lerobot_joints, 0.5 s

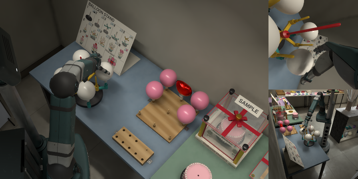R joints -70 29 106 -3 -49, 289 586 259, 55 17 -82, -30 95 0, 96, tips 14 -13 123, 21 106 124, 4 106 125. Torso joints 637. Base. Camera 243 -533 1597, 11 57 -82, 98 -18 1
{"j1.pos": -70.1, "j2.pos": 28.8, "j3.pos": 105.7, "j4.pos": -3.4, "j5.pos": -49.3, "grip.pos": 100, "thumb_x.pos": 13.7, "thumb_y.pos": -12.5, "thumb_z.pos": 122.7, "index_x.pos": 20.6, "index_y.pos": 106.3, "index_z.pos": 123.8, "middle_x.pos": 3.6, "middle_y.pos": 106.4, "middle_z.pos": 125.0, "t1.pos": 637.4, "forward.pos": 0.0, "left.pos": 0.0, "turn_left.pos": 0.0}

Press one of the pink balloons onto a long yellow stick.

{"j1.pos": -70.0, "j2.pos": 28.1, "j3.pos": 105.5, "j4.pos": -2.5, "j5.pos": -49.4, "grip.pos": 100, "thumb_x.pos": 14.6, "thumb_y.pos": -12.5, "thumb_z.pos": 122.6, "index_x.pos": 20.5, "index_y.pos": 107.2, "index_z.pos": 124.0, "middle_x.pos": 3.6, "middle_y.pos": 106.4, "middle_z.pos": 124.9, "t1.pos": 637.4, "forward.pos": 0.0, "left.pos": 0.0, "turn_left.pos": 0.0}
